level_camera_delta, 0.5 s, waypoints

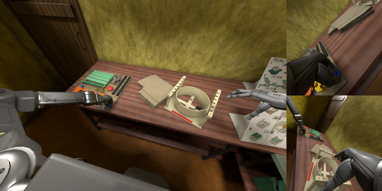R 388 334 233, -25 95 17, -45 -27 85, 81, tips 13 -10 103, 18 89 104, 3 90 105, -11 90 102, -24 88 86. L -239 593 425, 0 100 0, -43 0 -90, 7, tips 13 -25 104, 13 -52 106, 5 -37 60, -8 -34 53, -17 -33 48. Base. Head 14 49. Camera 1417, 0 75 66, 100 0 0

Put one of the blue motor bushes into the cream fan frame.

R500500500500500500500 L503475501500500500493t501488496i502512496m500500495r500500498l500500497 B500500500
